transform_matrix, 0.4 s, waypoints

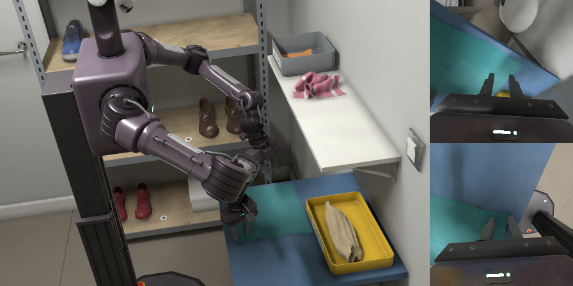R 355 -149 28, 1 1 -100, -93 -36 -1, 30. L 507 69 80, 27 -21 -94, 87 46 15, 32. Base. Camera 240 -1318 1207, 4 82 -57, 99 -12 -9
right matrix: 0.361 -0.933 0.005 0.355 -0.933 -0.361 0.011 -0.149 -0.009 -0.009 -1.000 0.028; gripper: 0.030
left matrix: -0.403 0.875 0.269 0.507 0.863 0.462 -0.207 0.069 -0.306 0.149 -0.941 0.080; gripper: 0.032
base: 0.000 0.000 0.000

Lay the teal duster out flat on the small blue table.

right matrix: 0.529 -0.849 -0.001 0.358 -0.841 -0.524 0.139 -0.137 -0.119 -0.073 -0.990 0.043; gripper: 0.020
left matrix: -0.403 0.875 0.269 0.507 0.863 0.462 -0.207 0.069 -0.305 0.149 -0.941 0.080
